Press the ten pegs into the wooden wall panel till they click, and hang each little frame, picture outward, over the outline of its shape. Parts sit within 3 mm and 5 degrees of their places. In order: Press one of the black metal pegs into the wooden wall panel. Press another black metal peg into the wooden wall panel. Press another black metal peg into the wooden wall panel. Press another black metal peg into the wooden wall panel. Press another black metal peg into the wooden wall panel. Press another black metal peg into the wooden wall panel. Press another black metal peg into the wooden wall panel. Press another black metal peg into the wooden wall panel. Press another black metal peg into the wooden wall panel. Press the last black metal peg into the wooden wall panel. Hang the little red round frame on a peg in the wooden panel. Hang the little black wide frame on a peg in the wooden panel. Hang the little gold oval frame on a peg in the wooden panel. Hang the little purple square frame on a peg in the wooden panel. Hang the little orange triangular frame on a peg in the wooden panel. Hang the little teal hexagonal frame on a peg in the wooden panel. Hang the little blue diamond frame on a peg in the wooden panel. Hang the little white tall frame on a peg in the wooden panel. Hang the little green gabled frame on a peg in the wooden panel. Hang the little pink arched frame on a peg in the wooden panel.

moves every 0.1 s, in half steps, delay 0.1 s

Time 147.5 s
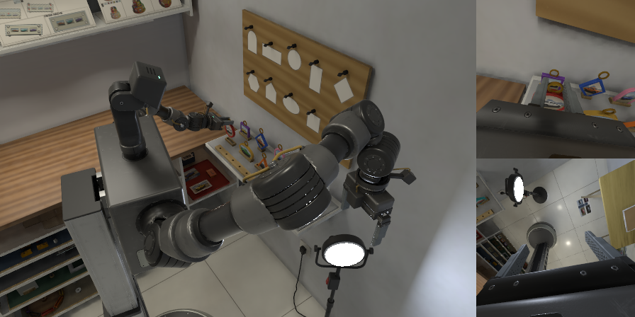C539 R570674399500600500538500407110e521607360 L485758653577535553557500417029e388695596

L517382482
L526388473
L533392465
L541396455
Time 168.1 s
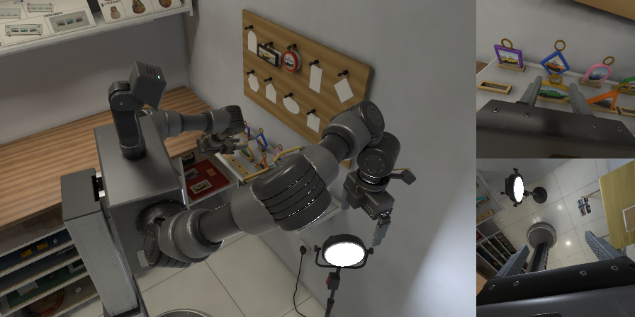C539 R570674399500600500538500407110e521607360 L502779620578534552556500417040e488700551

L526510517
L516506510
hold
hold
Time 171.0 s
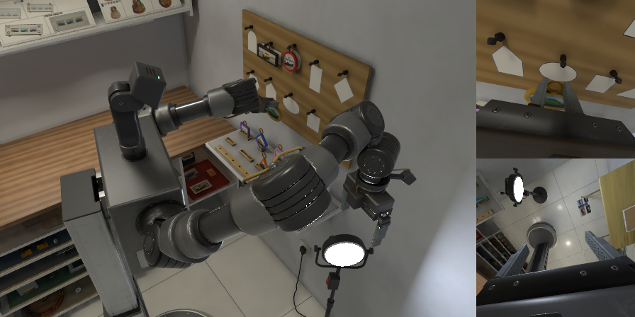C539 R570674398500600500538500407110e521607360 L540705600578534553556501417029e500645510

L532492517
hold
hold
hold
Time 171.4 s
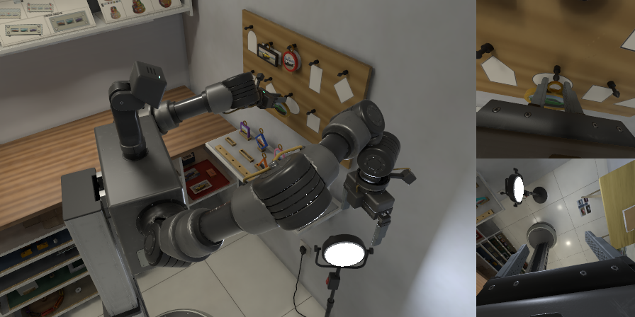C539 R570674399500600500538500407110e521607360 L543705602578534553556500417029e499644510

hold
hold
L500500500
hold
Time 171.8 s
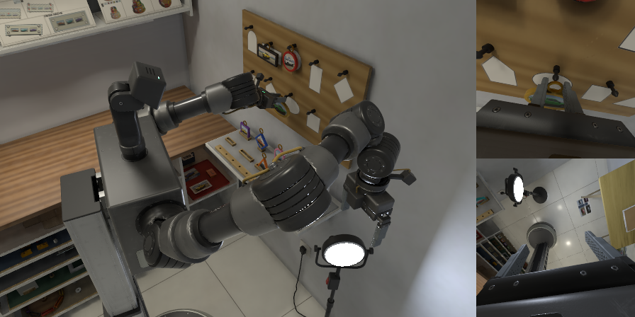C539 R570674399500600500538500407110e521607360 L543705602578534553556500417029e499644510

hold
L512498508498500499500
L522498516497500497500
L529500520
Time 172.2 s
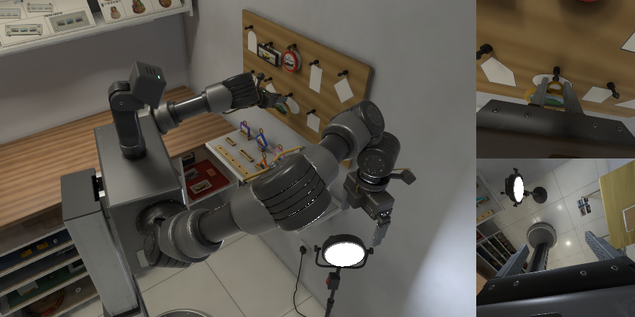C539 R570674398500600500538500407110e521607360 L546705604578534552556499417029e499644512

L529502520e499502516
L524500517
L515502511
L507506504
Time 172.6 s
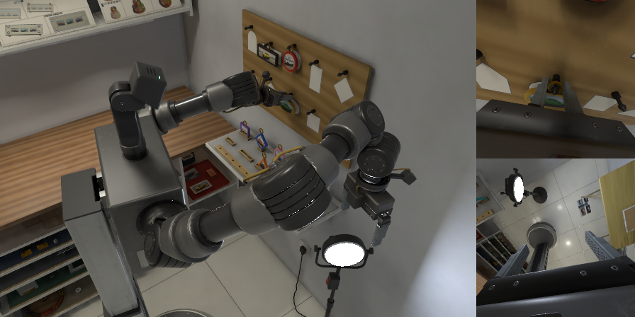C539 R570674399500600500538500407110e521607360 L551705607578533552556498417029e499645515

L504508501
L501508498
L500504500
hold
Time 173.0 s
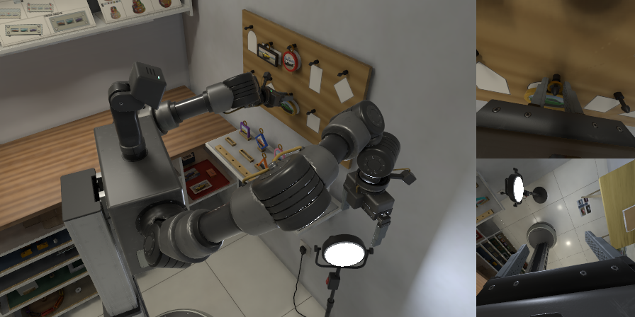C539 R570674399500600500538500407110e521607360 L551707607579533552556498417029e500646515

hold
L500500500500500500511
hold
hold
hold
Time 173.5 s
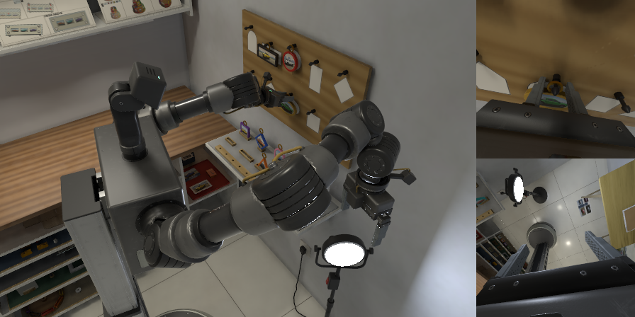C539 R570674399500600500538500407110e521607360 L551707607579533552556498417040e500647515

L484500490500500500512
L458498473e499488478
L433504473e498488487
L415520490e499502515
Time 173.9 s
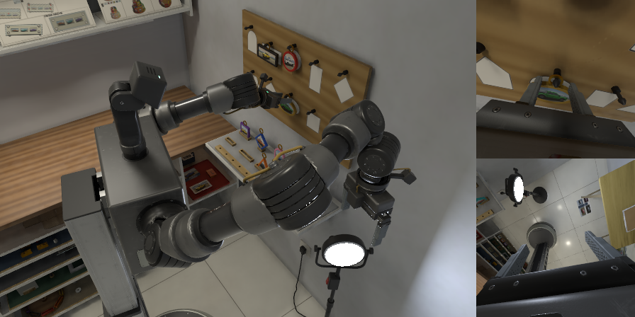C539 R570674399500600500538500407110e521607360 L544707603578533552556499417052e500645512

L413542521e500524555
L424558554499500502500e502550587
L435568579e505590590
L441572586e505624578
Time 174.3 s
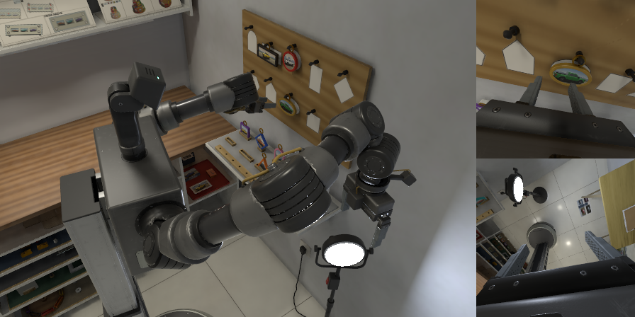C539 R570674398500600500538500407110e521607360 L528717612578534552556499417052e500655526

L441570579e500640563
L440566577e489634557
L441564575e478614558
L441564575
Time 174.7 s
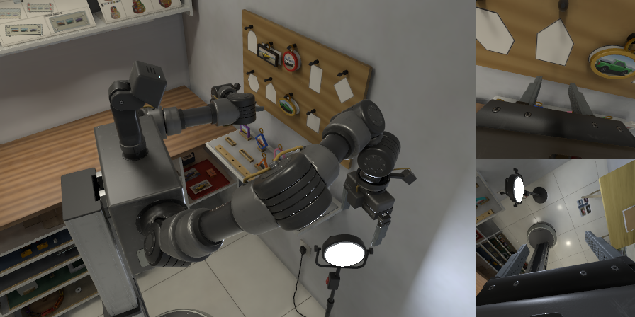C539 R570674399500600500538500407110e521607360 L517731628578535552556499417052e498681539

L439568579502498501500
L438568582
L439568579
L440568577e435532590
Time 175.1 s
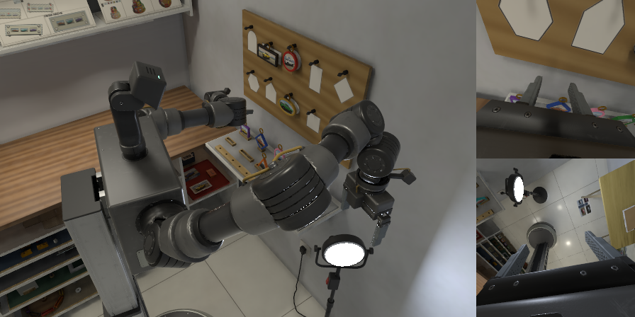C539 R570674399500600500538500407110e521607360 L504745644578535552556500417052e488691555

L449574574e430530586
L460582569e428536575
L476592557499500502500e429548558
L495598545e435554543
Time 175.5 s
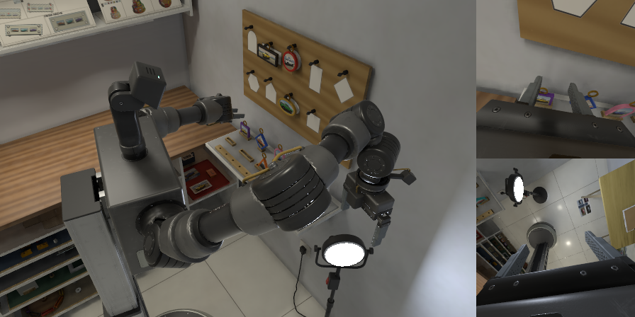C539 R570674399500600500538500407110e521607360 L496764659578535552555500417052e474699571

L509588530e447554526
L515566518e462546512
L513540506
hold
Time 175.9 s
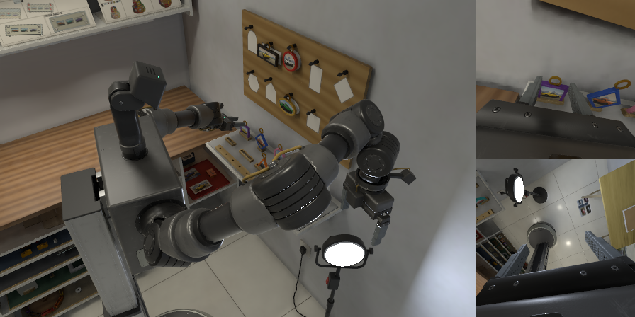C539 R570674399500600500538500407110e521607360 L498776662578535552556500417052e465708575

hold
hold
hold
hold
L516506510501500498488
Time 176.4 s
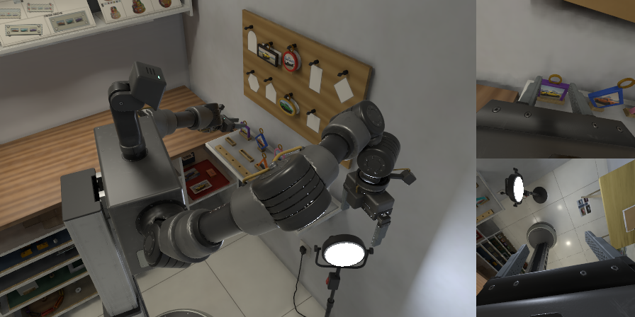C539 R570674399500600500538500407110e521607360 L498777662578535552556500417052e465708575

L530512519
L531514521
L526510517e478522503
L514506509
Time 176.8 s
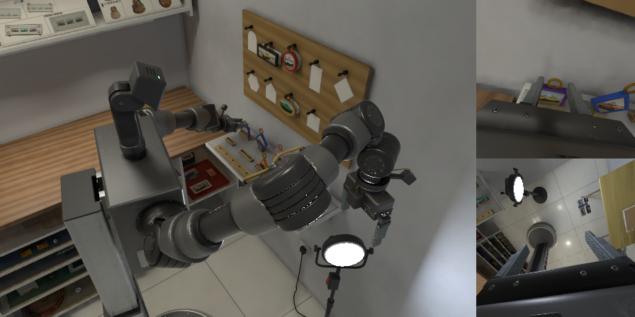C539 R570674399500600500538500407110e521607360 L503779666578534552556500417040e460712576

L508500503
L500498500
L500498500502500501460
hold
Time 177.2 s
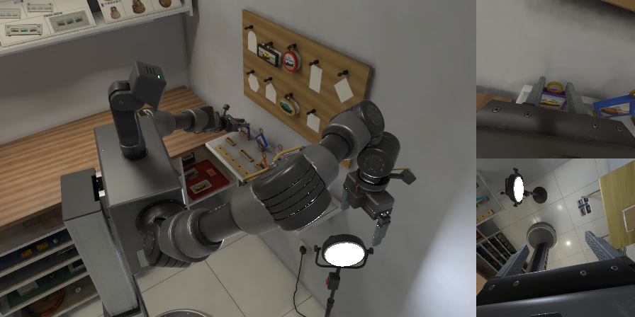C539 R570674399500600500538500407110e521607360 L504779666578534552556500417033e459713576

hold
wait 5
L500502500
hold
hold
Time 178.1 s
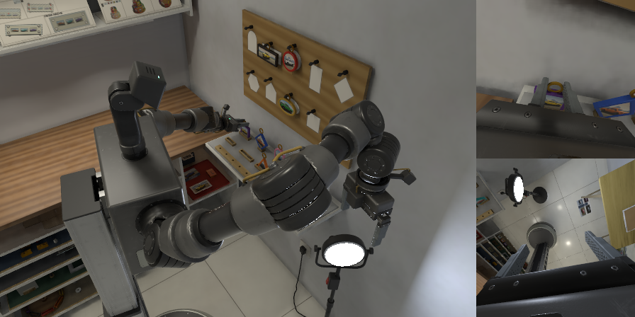C539 R570674399500600500538500407110e521607360 L504779667578534553556500417029e459713576

L500504500500500500500e502508494
Le505520485
Le508528477
Le504534476
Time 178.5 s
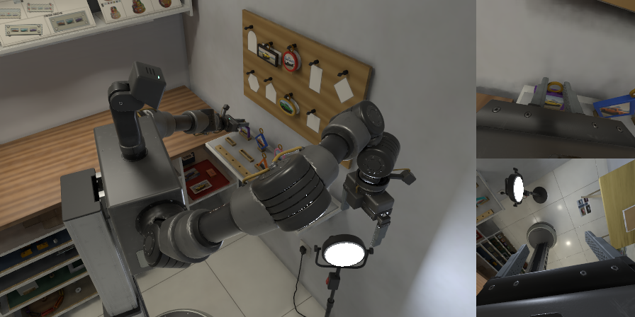C539 R570674399500600500538500407110e521607360 L504779667578534553556500417029e460716574

Le497536478
L500502500e490536480
Le485538482
Le482536485
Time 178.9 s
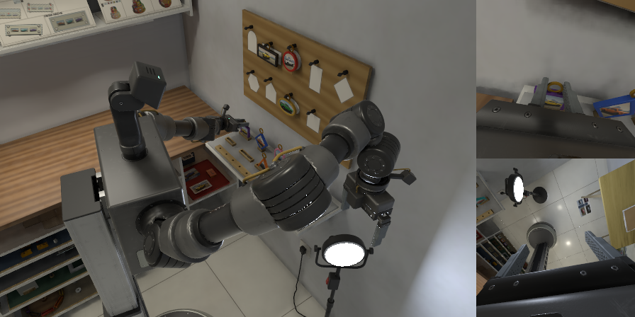C539 R570674399500600500538500407110e521607360 L504779667578534553556500417029e458723570

Le477536488
Le471534492
Le468532495
Le465530498
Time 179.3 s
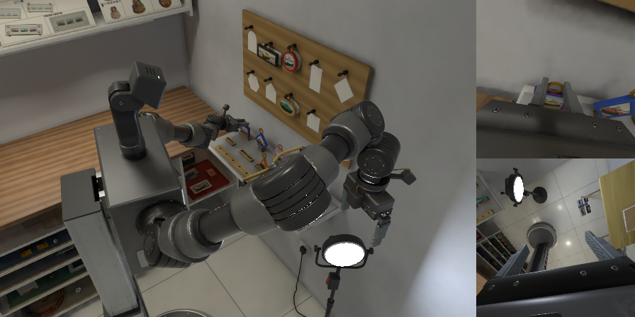C539 R570674399500600500538500407110e521607360 L504779667578534553556500417029e453730568

Le463526502
Le460522505
Le459518507
Le461514510
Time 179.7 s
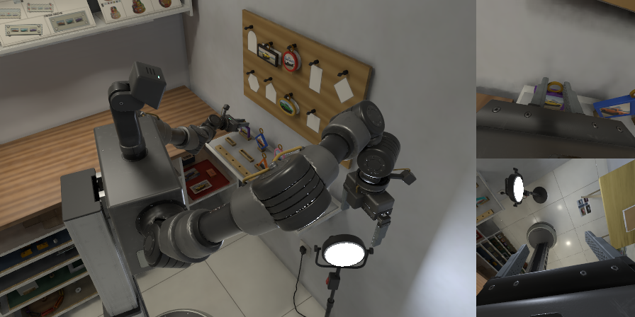C539 R570674399500600500538500407110e521607360 L504779667578534553556500417029e446734569

Le462510512
Le464506513
Le466504512
Le468502512
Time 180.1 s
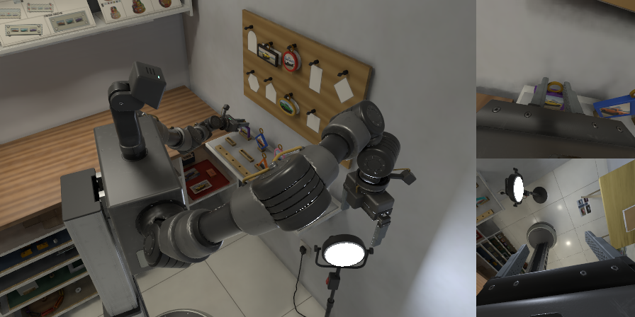C539 R570674399500600500538500407110e521607360 L504779667578534553556500417029e439736571

Le470500513
Le471500511
Le473500512
L500496500e477504507
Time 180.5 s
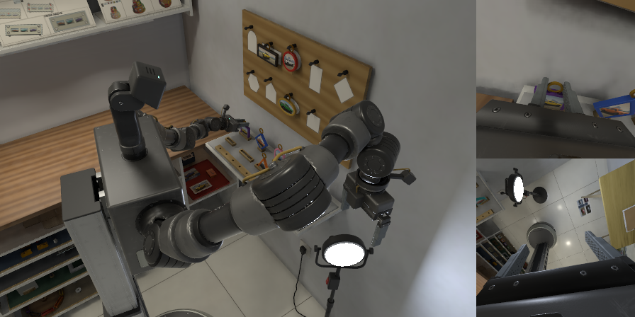C539 R570674399500600500538500407110e521607360 L504779666578533553556500417029e433736573

L500472500e484514492
L496440499
L487412489
L478398478
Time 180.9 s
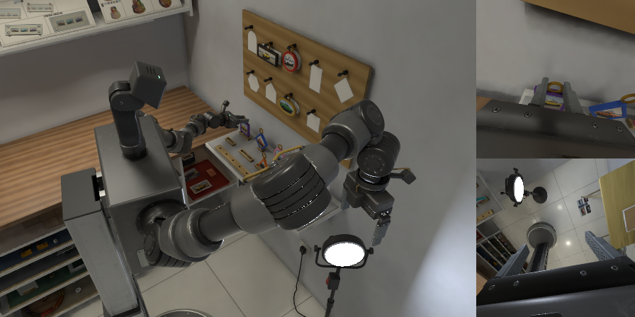C539 R570674399500600500538500407110e521607360 L503769666578534553556500417029e430741570

L477394463
L485400451
L504410434e515528461
L522424423e529524457
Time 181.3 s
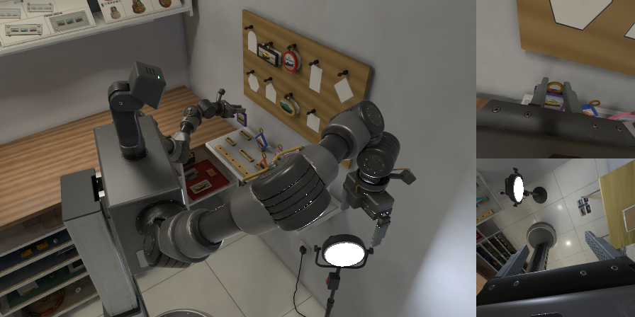C539 R570674399500600500538500407110e521607360 L501747654578534553556500417029e429747562

L541436412e538524450
L550448409e541520448
L558456406e544518445
L560460406e545516443
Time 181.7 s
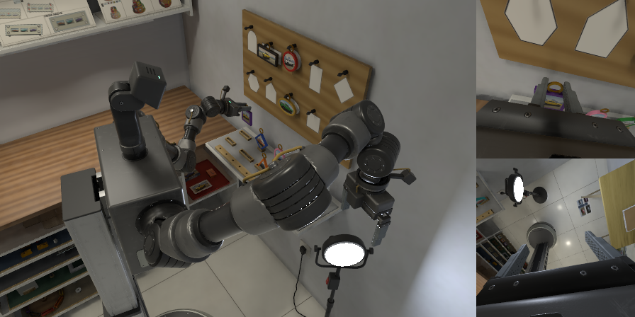C539 R570674399500600500538500407110e521607360 L510738638578534553556500417029e437752552

L561462407e545512443
L561462409e545510443
L561460409
L560460406
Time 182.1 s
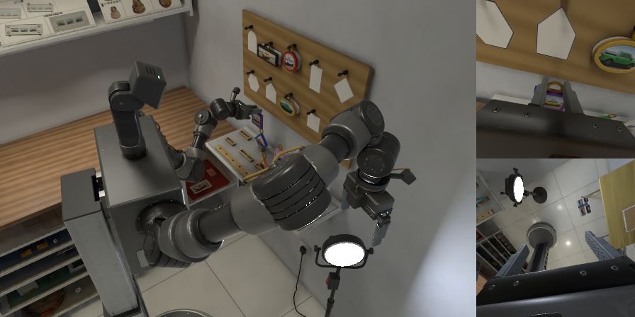C539 R570674399500600500538500407110e521607360 L524729617578534553556500417029e446754540

L560462406
L560462406
L559460408
L556460409
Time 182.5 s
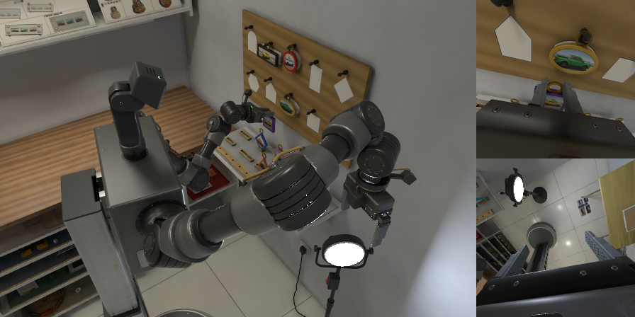C539 R570674399500600500538500407110e521607360 L534722600578534553556500417029e449755534

L556464411
L556466411
L552468416
L551470418
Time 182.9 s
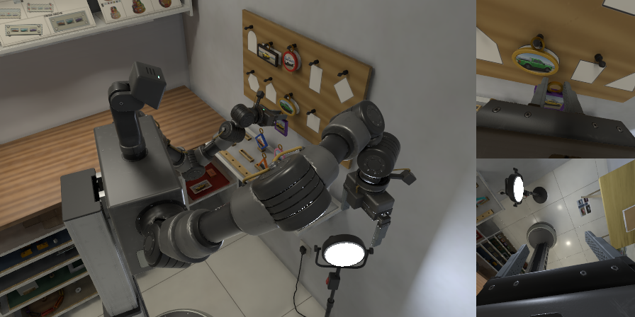C539 R570674399500600500538500407110e521607360 L546715582578534553556500417029e446746554

L557472426
L569470441
L570472463
L559480488
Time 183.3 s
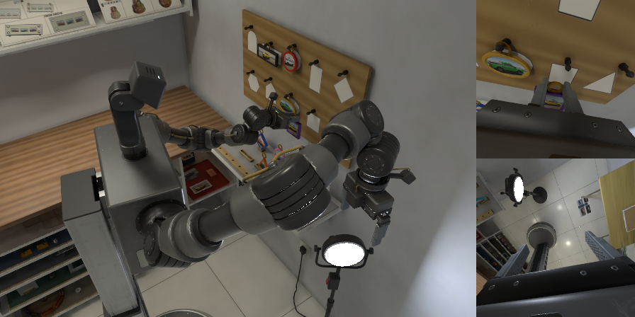C539 R570675399500600500538500407110e521607360 L560708571578534553556500417029e458731563

L537490504
L514496507
hold
hold
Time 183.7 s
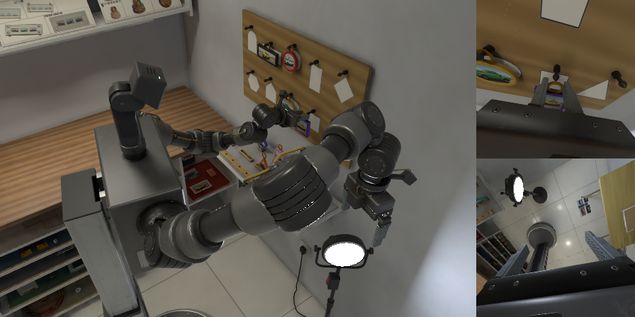C539 R570674399500600500538500407110e521607360 L563708572578534553556500417029e462733558

hold
L501500498
hold
hold
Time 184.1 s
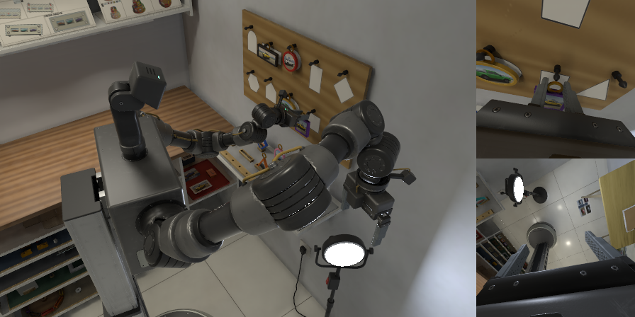C539 R570674399500600500538500407110e521607360 L563708572578534553556500417029e462733558

hold
hold
hold
hold
hold
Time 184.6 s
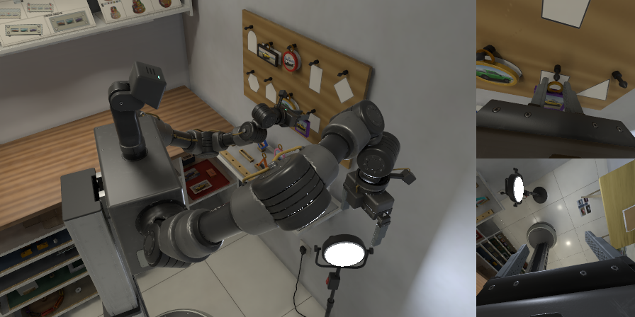C539 R570674399500600500538500407110e521607360 L563708572578534553556500417029e462733558

L498498499
L498498499
hold
hold
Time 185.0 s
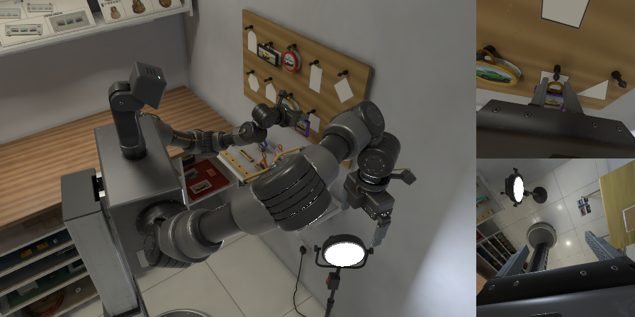C539 R570674399500600500538500407110e521607360 L563708572578534553556500417029e462733558

L514498509
L526498517
L531500519
L530500519
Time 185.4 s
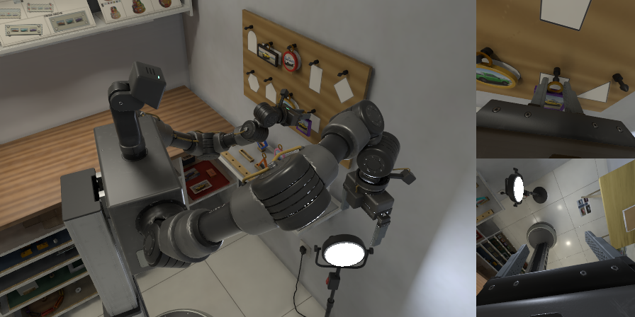C539 R570674399500600500538500407110e521607360 L567707574578534553556500417029e465734553

L524500517
L515502511
L509506505
L503510503
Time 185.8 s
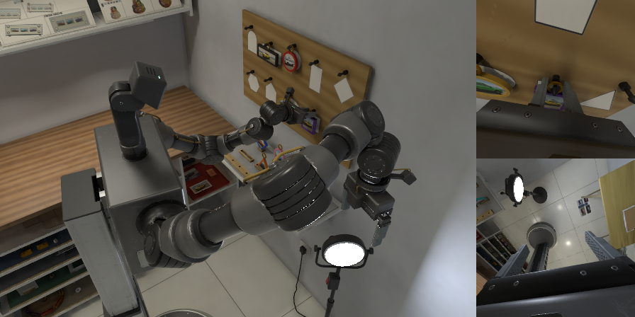C539 R570674399500600500538500407110e521607360 L571708577578534553556500417029e467734550

hold
hold
hold
L500500500500500500511
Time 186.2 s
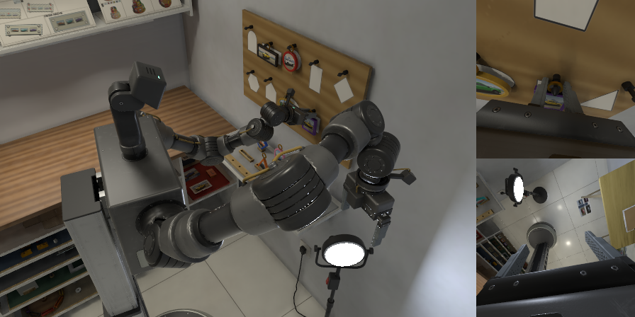C539 R570674399500600500538500407110e521607360 L571709577578534553556500417029e467735550

hold
hold
hold
L484498490500500500512
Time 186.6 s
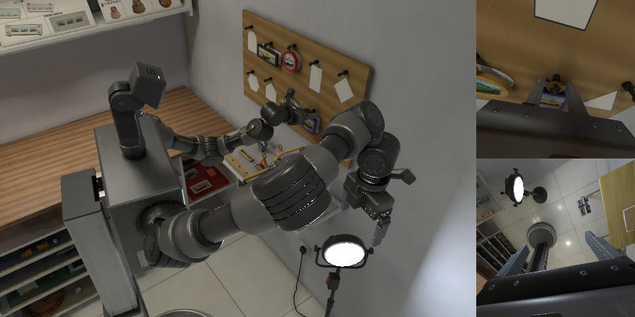C539 R570674399500600500538500407110e521607360 L572709577578534553556500417040e467735550

L458496473
L431506466
L413522470
L405546487
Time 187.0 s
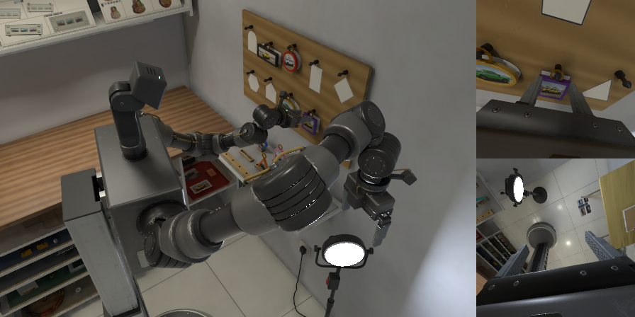C539 R570675398500600500538500407110e521607360 L560710571578533553556500417052e459734560

L409570507
L416582522e397554509
L419586527e386568488
L421582528e381556491
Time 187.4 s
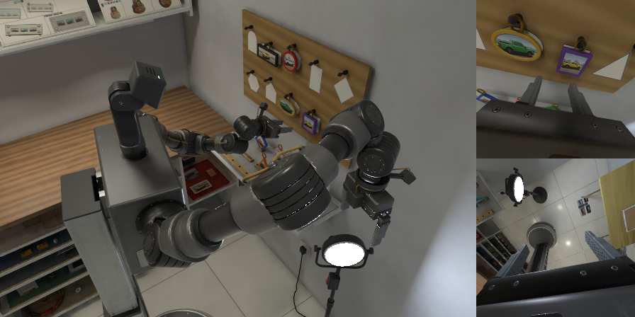C539 R570674399500600500538500407110e521607360 L542726574578534552556500417052e438742565

L421580528
L420582530500500500500
L422582530
L431588529
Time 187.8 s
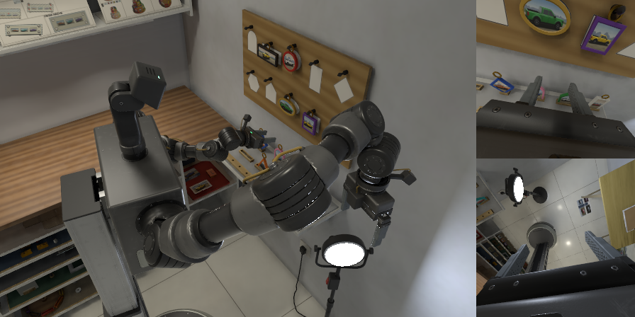C539 R570674399500600500538500407110e521607360 L524745581578534552556500417052e413746567

L444596527
L466604526
L488604523
L504590518e495508490
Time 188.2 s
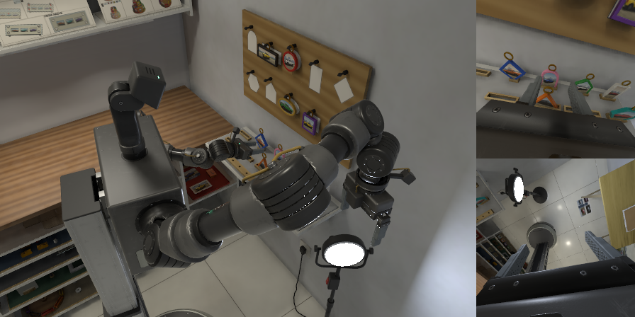C539 R570674399500600500538500407110e521607360 L518763585578534552556500417052e400747566

L511568512
L509540510
hold
L500504500
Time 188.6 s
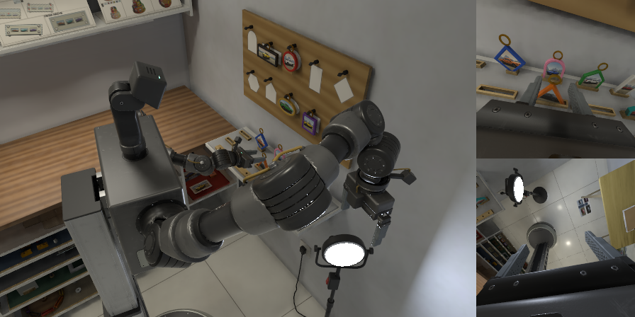C539 R570674399500600500538500407110e521607360 L520773587578534552556500417052e401748564

hold
hold
hold
L516504510500500500488
L529510520
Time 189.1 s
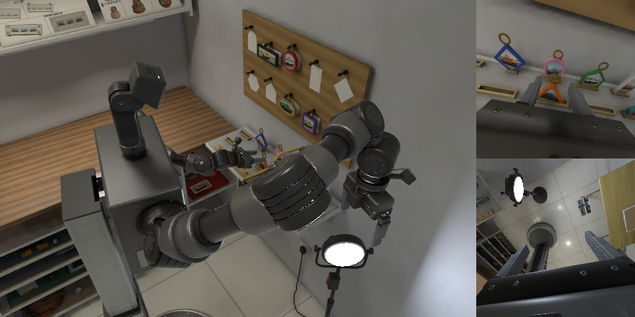C539 R570674399500600500538500407110e521607360 L520773587578534552556500417052e402748564

L533512522
L526510517
L516506510
L505502504
